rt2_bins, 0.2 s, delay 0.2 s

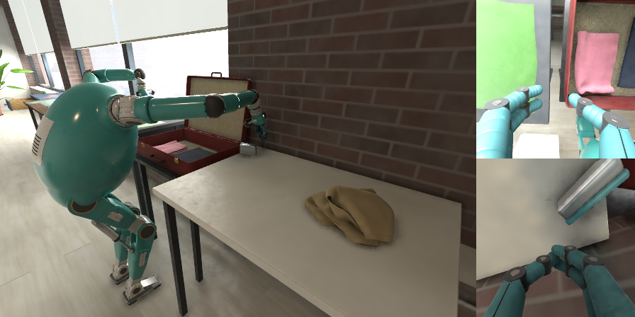R 657 -464 180, 32 -13 -94, 36 93 -1, 0, tips 0 -3 144, 12 2 146, -12 3 145. L 394 324 255, 0 0 -100, 0 -100 0, 39, tips 0 28 146, 12 -27 147, -12 -27 147. Base. Camera -308 -1182 552, 67 63 -38, 69 -73 0

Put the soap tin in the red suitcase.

0 126 131 130 131 130 122 255 128 122 130 128 133 130 128 133 129 128 128 128 128 128 128 177 128 128 128 128 128 128 128 128 128 128 128 128
